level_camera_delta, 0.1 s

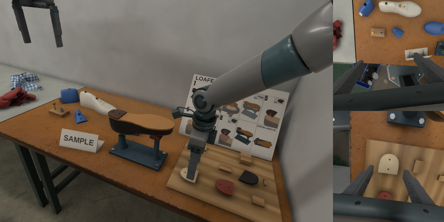R 134 456 448, 0 100 0, 37 0 93, 77. L -475 145 750, 0 100 0, 99 0 -16, 128. Base. Camera 521, 4 48 88, 100 -9 0

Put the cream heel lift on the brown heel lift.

R500508500500500500491 L500500500500500500500 B500500500
